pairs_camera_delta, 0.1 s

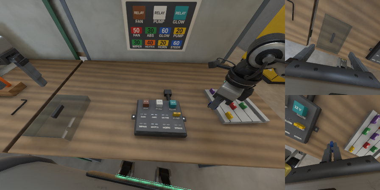R 278 38 371, 0 64 76, 75 -51 43, 8. L -370 -36 288, 0 65 76, 99 -8 7, 110. Base. Head 9 50. Camera 420, 0 -65 -76

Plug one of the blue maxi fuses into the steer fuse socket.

R: position x=-25 y=+7 z=-6 rotation rx=-0.5 ry=-6.2 rz=-7.2 grip=-8 | L: position x=+0 y=+0 z=+0 | base forward=+0 left=+0 turn_left=+0.0 | head pan=-0.1 tilt=+0.0
